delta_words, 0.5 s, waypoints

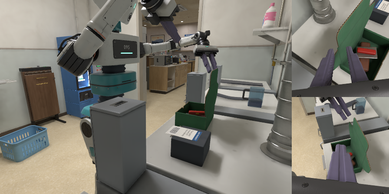R 124 -57 689, 56 60 58, 63 16 -76, 0. L 361 90 886, 8 72 -69, -99 -2 -14, 28. Base. Camera 1206, 0 26 97, 100 1 0

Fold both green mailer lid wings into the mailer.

R right 132 down 60 away 23 tipnear 6 cw 2 tipright 1 open 1 L right 22 down 22 near 6 tipaway 6 cw 26 tipright 1 B500500500
